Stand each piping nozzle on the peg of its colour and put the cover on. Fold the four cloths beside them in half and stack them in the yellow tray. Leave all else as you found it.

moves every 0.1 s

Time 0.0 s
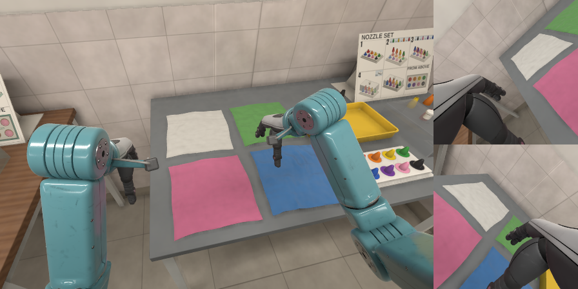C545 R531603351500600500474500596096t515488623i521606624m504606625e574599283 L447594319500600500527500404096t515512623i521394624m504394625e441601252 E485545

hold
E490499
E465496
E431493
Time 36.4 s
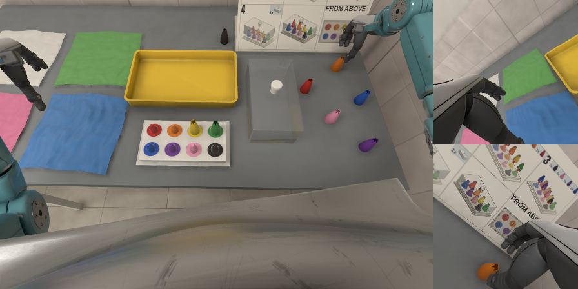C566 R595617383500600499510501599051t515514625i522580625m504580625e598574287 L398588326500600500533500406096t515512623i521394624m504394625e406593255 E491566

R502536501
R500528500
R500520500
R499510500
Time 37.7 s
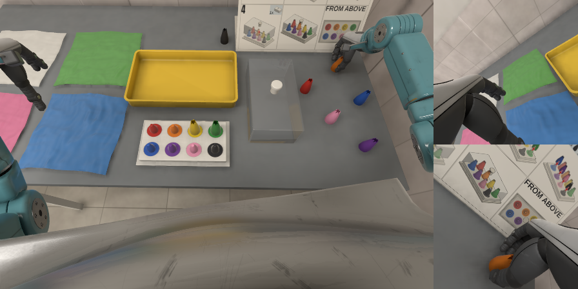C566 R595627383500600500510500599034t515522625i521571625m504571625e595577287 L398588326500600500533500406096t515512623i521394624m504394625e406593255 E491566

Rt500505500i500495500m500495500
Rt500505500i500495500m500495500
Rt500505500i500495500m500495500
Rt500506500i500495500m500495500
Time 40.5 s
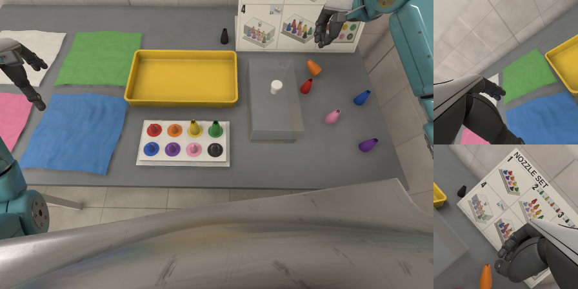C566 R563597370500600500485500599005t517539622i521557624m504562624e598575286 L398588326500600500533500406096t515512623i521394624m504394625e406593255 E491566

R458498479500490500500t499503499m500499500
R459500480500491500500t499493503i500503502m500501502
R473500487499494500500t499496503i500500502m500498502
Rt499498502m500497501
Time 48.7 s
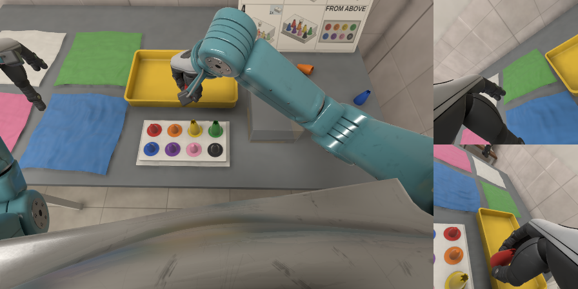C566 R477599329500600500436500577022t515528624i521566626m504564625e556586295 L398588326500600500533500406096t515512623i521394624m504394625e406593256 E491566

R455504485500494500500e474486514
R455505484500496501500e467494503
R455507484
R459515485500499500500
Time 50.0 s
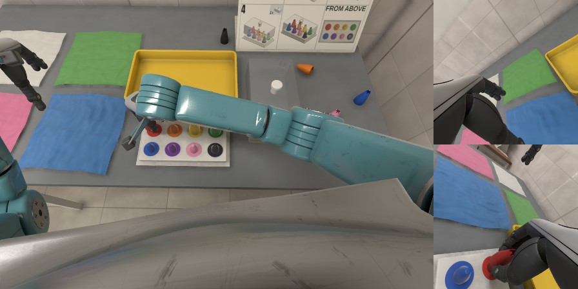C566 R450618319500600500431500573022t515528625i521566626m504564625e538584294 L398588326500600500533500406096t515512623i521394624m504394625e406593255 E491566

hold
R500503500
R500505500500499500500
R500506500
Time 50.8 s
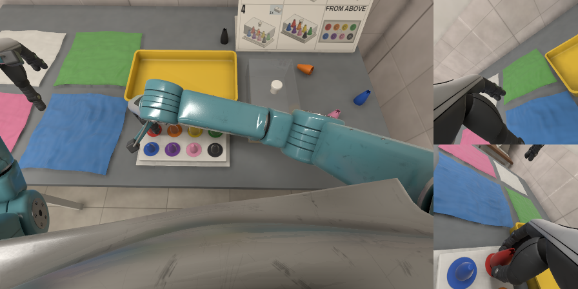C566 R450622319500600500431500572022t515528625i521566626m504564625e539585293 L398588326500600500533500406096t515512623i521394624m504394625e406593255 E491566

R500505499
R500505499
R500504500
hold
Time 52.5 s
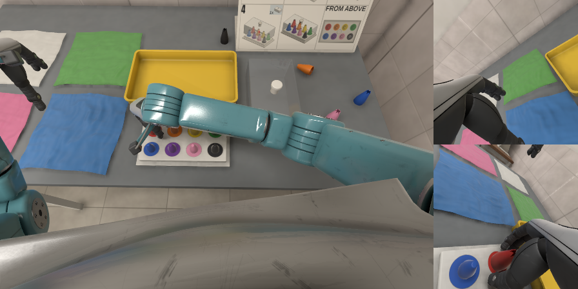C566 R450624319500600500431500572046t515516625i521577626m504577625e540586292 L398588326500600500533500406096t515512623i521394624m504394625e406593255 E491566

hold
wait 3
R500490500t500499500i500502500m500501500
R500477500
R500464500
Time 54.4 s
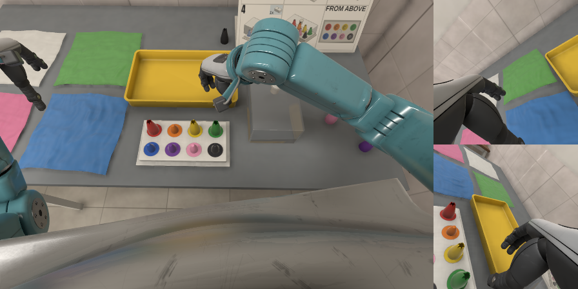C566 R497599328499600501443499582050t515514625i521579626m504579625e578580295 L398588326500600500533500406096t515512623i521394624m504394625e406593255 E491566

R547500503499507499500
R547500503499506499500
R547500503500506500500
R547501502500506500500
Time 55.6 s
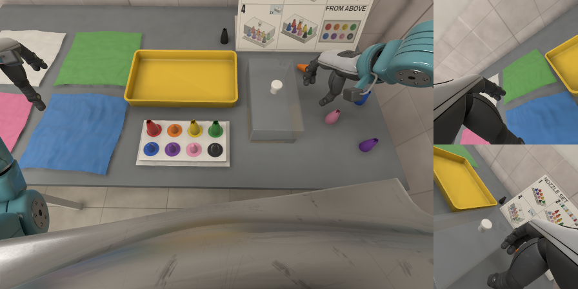C566 R558599332500600500468500595050t515514625i521579626m504579625e625547265 L398588326500600500533500406096t515512623i521394624m504394625e406593256 E491566

R546511501500509500500
R542519499500510500500
R537526498500511500500
R526535499500508500500
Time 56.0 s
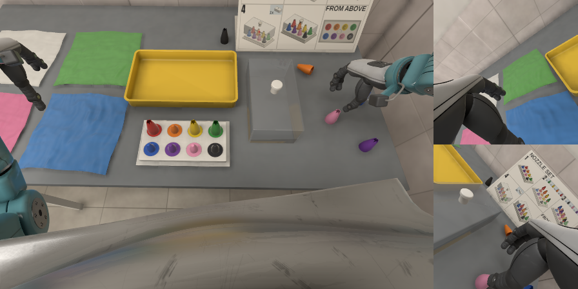C566 R576607332500600500482500598050t515514625i521579626m504579625e628528261 L398588326500600500533500406096t515512623i521394624m504394625e406593256 E491566

R515542500
R506542499
R501536499
R499528500
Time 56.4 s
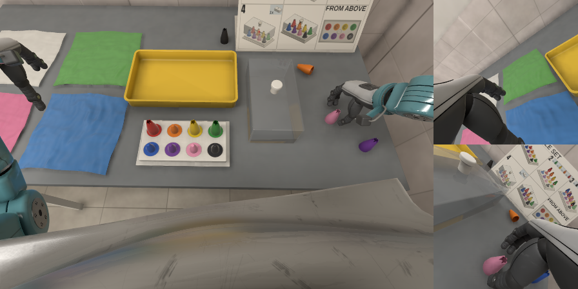C566 R580624331500600500485500599050t515514625i521579626m504579625e628540260 L398588326500600500533500406096t515512623i521394624m504394625e406593255 E491566

R500520500
R500510500
hold
hold
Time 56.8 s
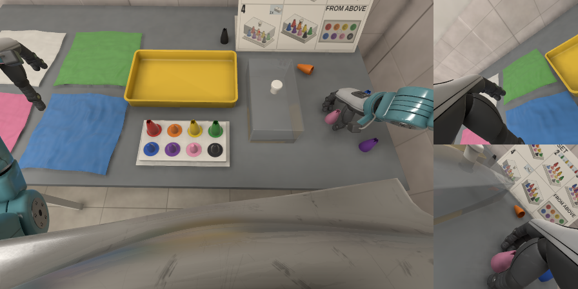C566 R580629331500600500485500599050t515514625i521579626m504579625e627545260 L398588326500600500533500406096t515512623i521394624m504394625e406593256 E491566

hold
Rt500506500i500495500m500495500
hold
Rt500506500i500494500m500495500
Rt500506499i500494499m500495500
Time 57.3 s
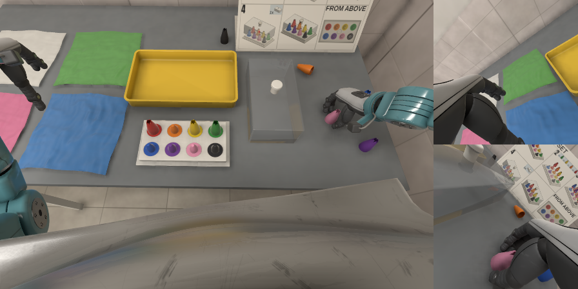C566 R580629331500600500485500599039t515520625i521574626m504574625e627545260 L398588326500600500533500406096t515512623i521394624m504394625e406593256 E491566

Rt500506499i500494499m500495500
Ri500494500m500495500
Rt500504500m500495500
Rt500503500i500496500m500495500
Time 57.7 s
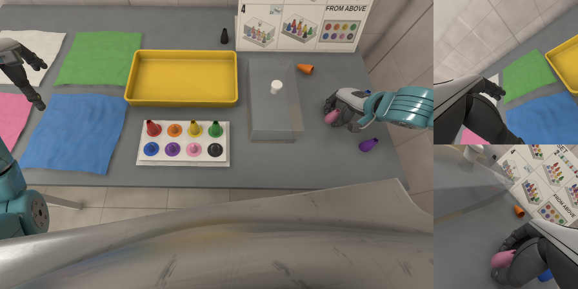C566 R580629331500600500485500599027t515526624i521567626m504567625e627545260 L398588326500600500533500406096t515512623i521394624m504394625e406593256 E491566

Rt500503500i500495500m500495500
Rt500499500i500499500m500495500
Rt500501500m500500499
Rt501506499i499498499m500500499
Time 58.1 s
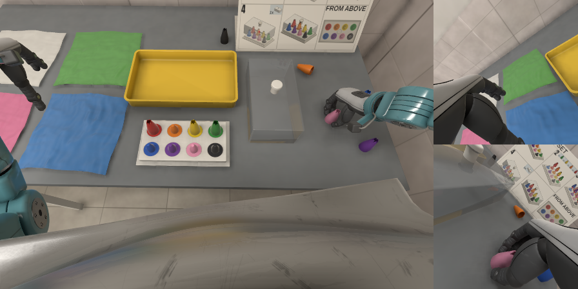C566 R580629331500600500485500599026t515525625i521566626m504565625e627545260 L398588326500600500533500406096t515512623i521394624m504394625e406593256 E491566

Rt501510498i499495498m500500499
Rt501507499i500496499
Rt500506499i500495499m500498500
hold
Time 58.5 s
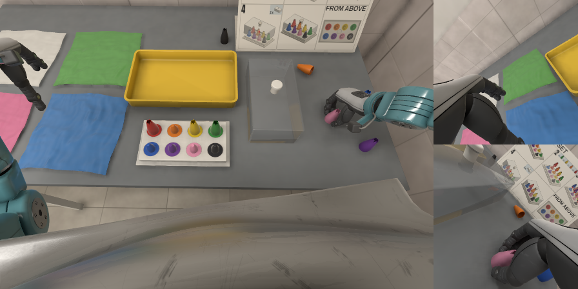C566 R580629331500600500485500599024t515527624i521566625m504565625e627545260 L398588326500600500533500406096t515512623i521394624m504394625e406593256 E491566

hold
Rt500507498
Rm500498499
hold
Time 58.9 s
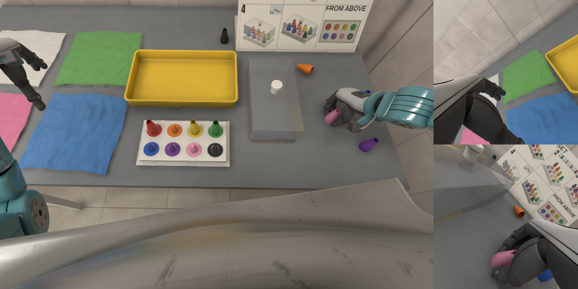C566 R580629331500600500485500599024t515527624i521566625m504565625e627545260 L398588326500600500533500406096t515512623i521394624m504394625e406593256 E491566

hold
R500490500i500494499
R500478500t501507499
R500465500
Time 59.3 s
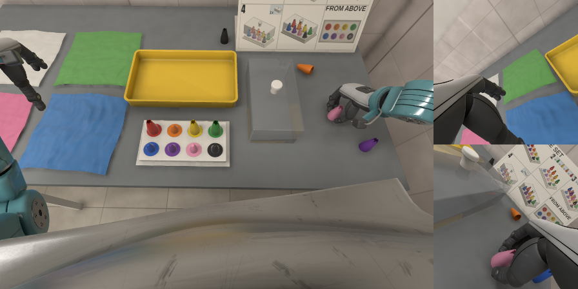C566 R580623331500600500485500599024t515527624i522566626m504565625e628541260 L398588326500600500533500406096t515512623i521394624m504394625e406593256 E491566

R499458500t501508498m500497499
R496455500
R491457499
R479465498500496500500i499494498
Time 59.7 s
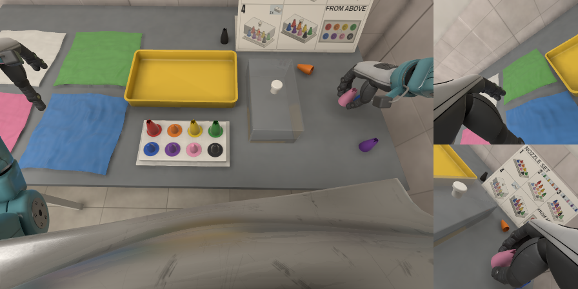C566 R577604331500600501484499599023t515527624i522566626m504565625e628525261 L398588326500600500533500406096t515512623i521394624m504394625e406593256 E491566

R467476498500492500500t501509498
R459487497500490500500
R456494497500489500500
R454497496500489500500e486565514
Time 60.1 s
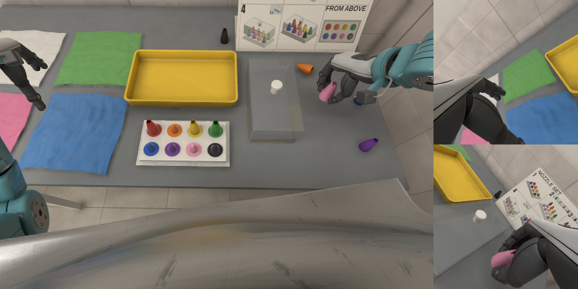C566 R560599330500600500470500595023t515527624i521565625m504565625e627540263 L398588326500600500533500406096t515512623i521394624m504394625e405593256 E491566

R453498496500489500500e479557520
R454498496500490500500
R454499494500490500500
R455500491500491500500
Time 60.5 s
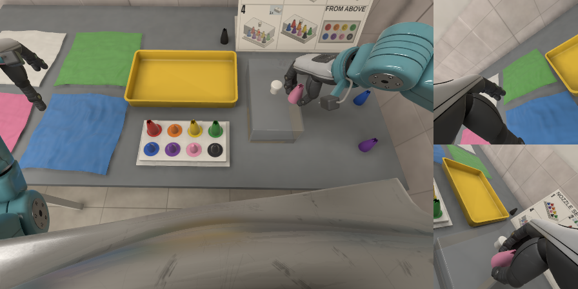C566 R542599328500600500457500590023t515527624i521565625m504565625e617562272 L398588326500600500533500406096t515512623i521394624m504394625e406593255 E491566

R455501490500492500500
R456502489500493500500
R456502488500492500500
R455502488500492501500
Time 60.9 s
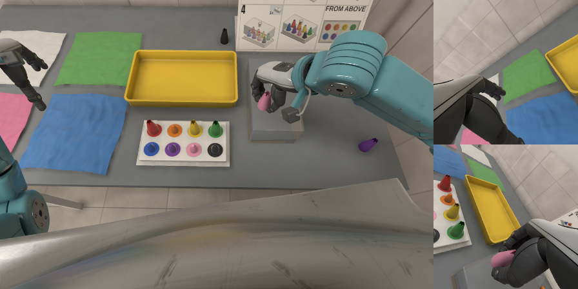C566 R521599323500600501446500584023t515527624i521565625m504565625e602575282 L398588326500600500533500406096t515512623i521394624m504394625e406593255 E491566

R455502488500492501500
R456502487500492500500
R457503486500492500500
R458503484500494500500
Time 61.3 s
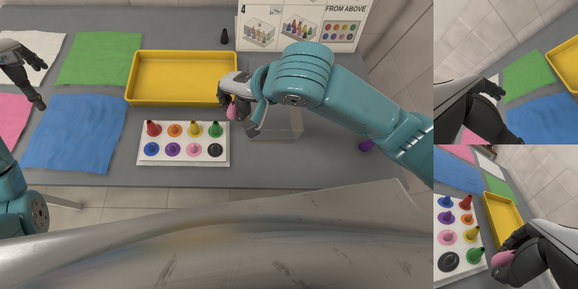C566 R502601317500600501436500577023t515527624i521565625m504565625e586582289 L398588326500600500533500406096t515512623i521394624m504394625e406593255 E491566

R459503481500496500500
R459503479500497501500
R461505478500497501500
R465513479500497500500e470508500
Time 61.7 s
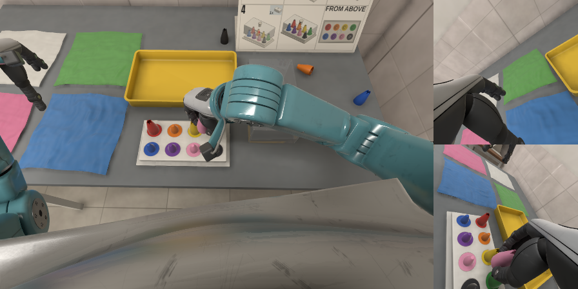C566 R485603308500600500433500574023t515527624i521565625m504565625e568588291 L398588326500600500533500406096t515512623i521394624m504394625e406593255 E491566

R471521483500497500500
R483528490
R494532496
R500527499
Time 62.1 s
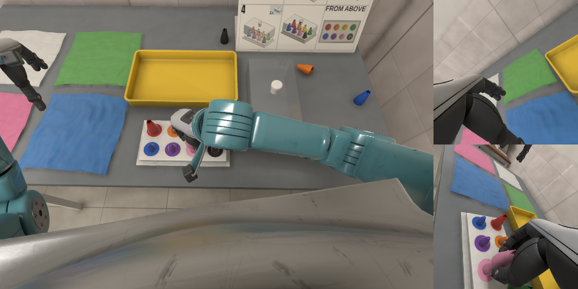C566 R479615304500600500431500573023t515527624i521565625m504565625e564591287 L398588326500600500533500406096t515512623i521394624m504394625e406593255 E491566

R501519500
R500510500
hold
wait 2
R500502500t500509498
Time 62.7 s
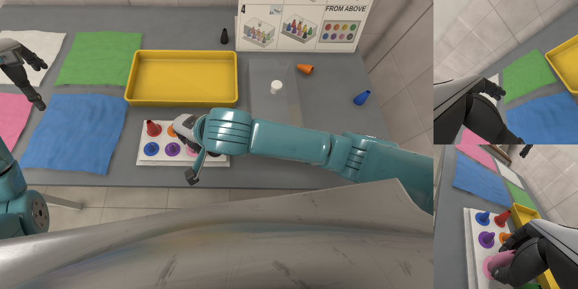C566 R479618304500600501431500573023t515527624i521565625m504565625e566592285 L398588326500600500533500406096t515512623i521394624m504394625e406593255 E491566

R500505500
R501506500
R501506500500499500500
R500506500
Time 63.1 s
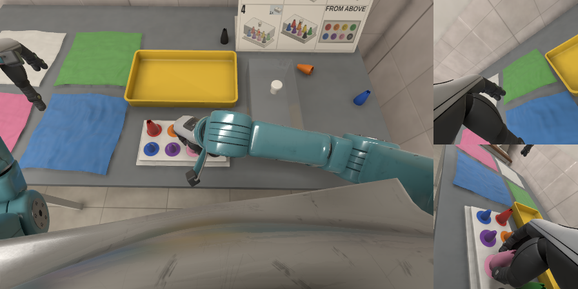C566 R479620304500600501431499572023t514527624i521565625m504565625e567593284 L398588326500600500533500406096t515512623i521394624m504394625e406593255 E491566

R500506500
R500506500
R500506500
R500505501
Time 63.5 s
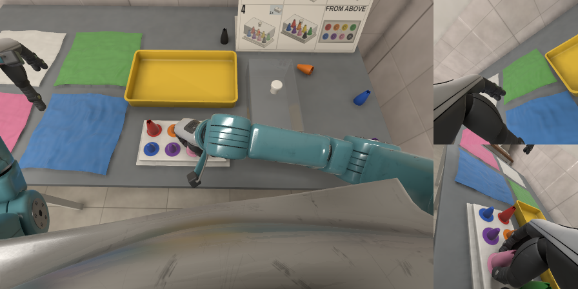C566 R479623304500600500431500572023t514527624i521565625m504565625e567593284 L398588326500600500533500406096t515512623i521394624m504394625e406593255 E491566

R500503501
hold
hold
Rt500507499i500495499m500498500
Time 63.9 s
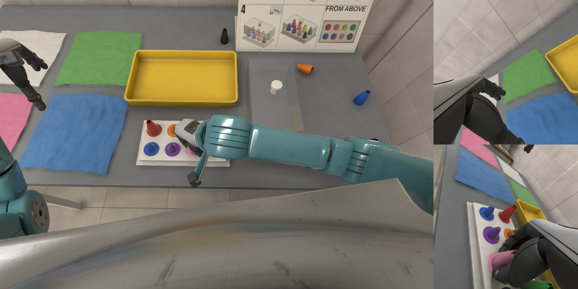C566 R479624304500600501431500572023t514527624i521565625m504565625e567593283 L398588326500600500533500406096t515512623i521394624m504394625e406593255 E491566

Rt500503500i500498500m500499500
Rt500499500i500501500m500501500
Ri500501500
Rt500498500i500502500m500502500
Rt500498500i500503500m500503500
Rt500495500i500506500m500506500
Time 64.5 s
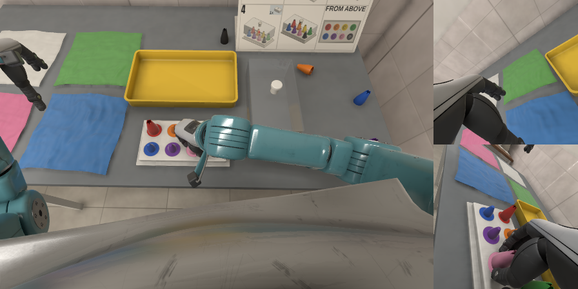C566 R479624304500600501431500572027t514525624i521568626m504566625e567593283 L398588326500600500533500406096t515512623i521394624m504394625e406593255 E491566

Rt501491500i500509500m500510500
Rt501493500i500508500m500509500
Rt501495500
hold
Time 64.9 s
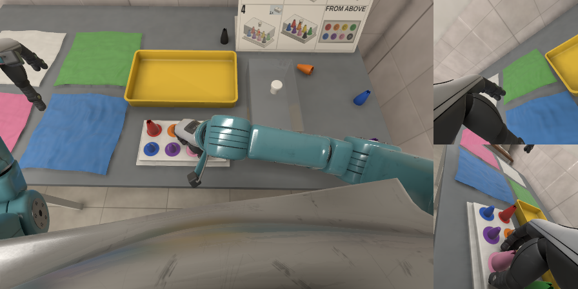C566 R479624304500600501431500572046t515517624i521577626m504577625e567593283 L398588326500600500533500406096t515512623i521394624m504394625e406593255 E491566

hold
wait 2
R500490500t500498500i500502500m500502500
R500478500
R501465501
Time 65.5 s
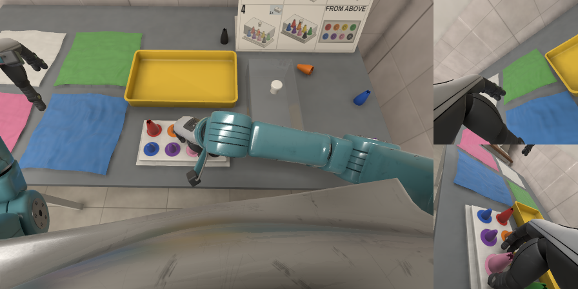C566 R479619304500600501431499572049t515515624i521579626m504579625e566593285 L398588326500600500533500406096t515512623i521394624m504394625e406593255 E491566

R504459502e491489518
R514465509499502500500
R526475517499504499500
R535484522499504499500
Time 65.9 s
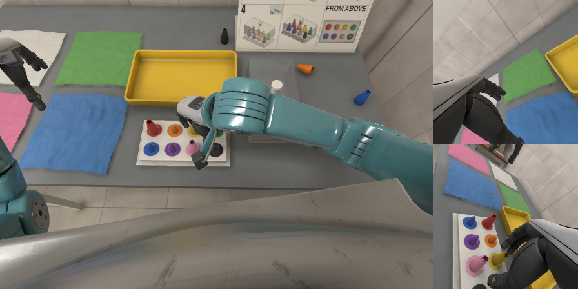C566 R485605308500600500433500574050t515514624i521579626m504580625e568588291 L398588326500600500533500406096t515512623i521394624m504394625e406593255 E491566

R538489524500505500500
R540492522500505500500
R542493520500505500500
R543495516500506500500
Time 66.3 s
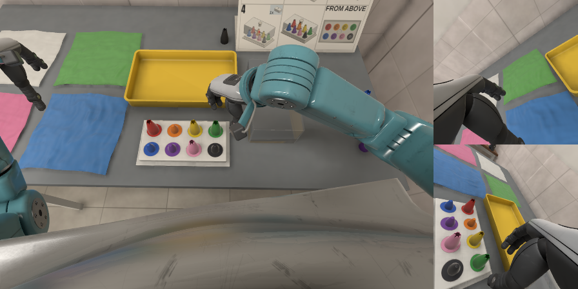C566 R502601317500600500438500579050t515514624i521579626m504580625e583583289 L398588326500600500533500406096t515512623i521394624m504394625e406593255 E491566

R544497513500507499500
R545498511500507499500
R546499510500507500500e542479481
R546499509500507500500e541475479
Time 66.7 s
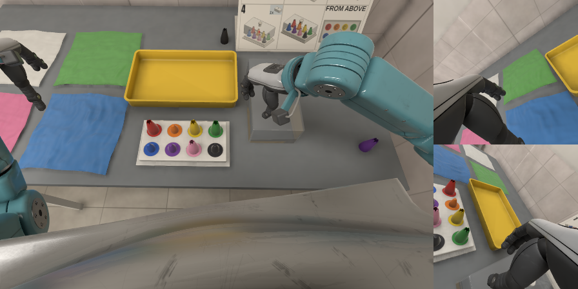C566 R521600322500600500447500585050t515514624i521579626m504580625e601576282 L398588326500600500533500406096t515512623i521394624m504394625e406593255 E491566

R545499508500507500500e538473477
R545499507500507500500
R546500506500508500500
R547501502500508500500
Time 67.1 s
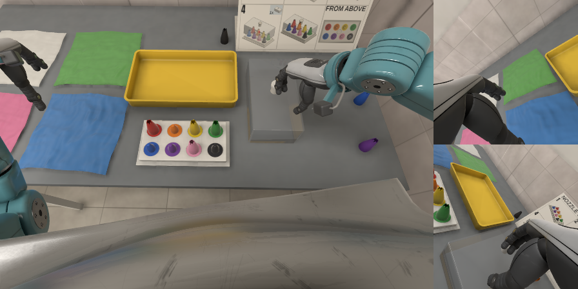C566 R541599326500600500456500590050t515514624i521579626m504580625e617563272 L398588326500600500533500406096t515512623i521394624m504394625e406593255 E491566

R547502498500508499500
R546503495500509499500
R546503494500509500500
R545503493500509500500e507407490
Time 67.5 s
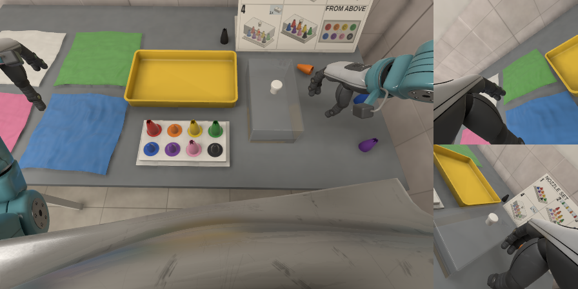C566 R561600324500600500468500595050t515514624i521579626m504580625e628534262 L398588326500600500533500406096t515512623i521394624m504394625e405593255 E491566

R545503492500508500500e496424491
R546503490500509500500e493445486
R545505487499509500500
R543508483499508500500
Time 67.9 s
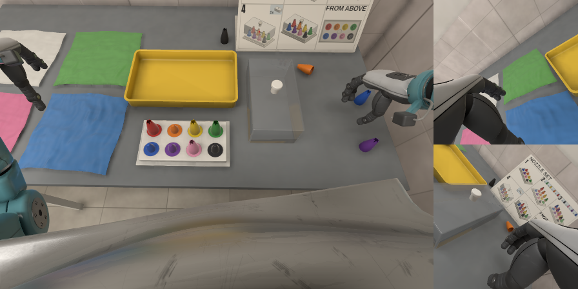C566 R580602320500600499480501598050t515514624i521579626m504580625e626508256 L398588326500600500533500406096t515512623i521394624m504394625e406593256 E491566

R541511481500506500500
R538514479500506500500
R535519479500506499500
R525529484500504499500
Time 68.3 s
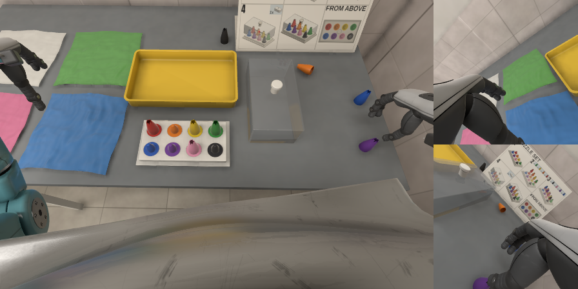C566 R596608311500600500489500599050t515514624i521579626m504580625e626506246 L398588326500600500533500406096t515512623i521394624m504394625e406593256 E491566

R513539491
R505541496
R501536499
R500527500
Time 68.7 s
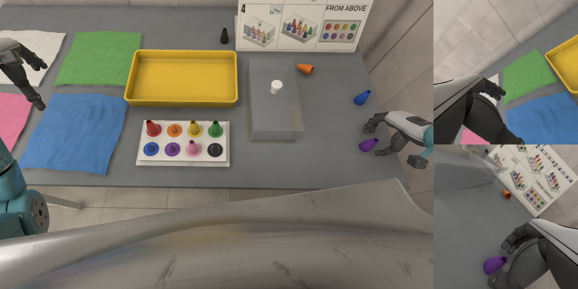C566 R600624309500600500490500600050t515514624i521579626m504580625e629519248 L398588326500600500533500406096t515512623i521394624m504394625e405593255 E491566

R500519500
R500510500
R500503500
hold
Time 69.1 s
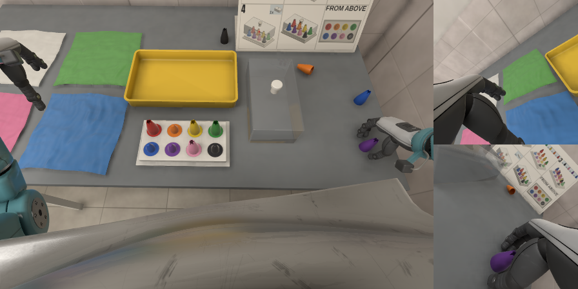C566 R600629309500600500490500600050t515514624i521579626m504580625e630524250 L398588326500600500533500406096t515512623i521394624m504394625e405592256 E491566

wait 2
Rt500506500i500495500m500495500
hold
Ri500494500m500495500
Rt500504500i500494500m500495500
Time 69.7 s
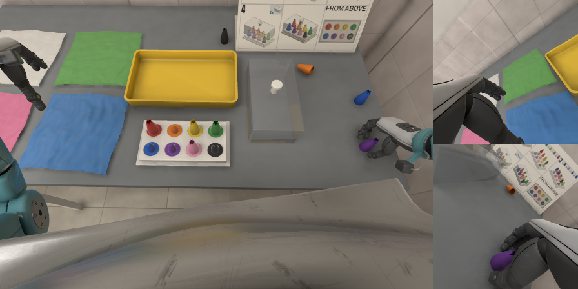C566 R600629309500600500490500600042t515519624i521575626m504575625e630523250 L398588326500600500533500406096t515512623i521394624m504394625e406593256 E491566

Rt500504500i500494500m500495500
Ri500494500m500495500
Rt500504500i500494500m500495500
Rt500504500i500494500m500495500
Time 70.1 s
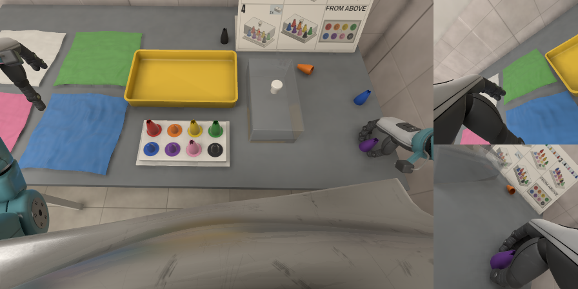C566 R600629309500600500490500600030t515523624i521567626m504569625e630523250 L398588326500600500533500406096t515512623i521394624m504394625e406592256 E491566

Rt500504500i500494500m500495500
Rt500499500i500499500m500495500
Rt500499500m500495500
Rm500495500
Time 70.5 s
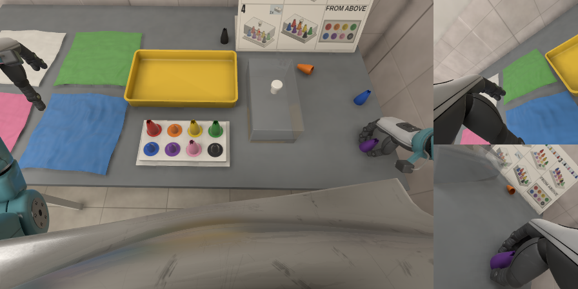C566 R600629309500600500490500600026t515523625i521565626m504563626e630523250 L398588326500600500533500406096t515512623i521394624m504394625e406593256 E491566

Rt500504499i500496499m500500499
Rt501509498i500494498m500500499
Rt501513498i500492498m500499499
Rt501509498i500494498
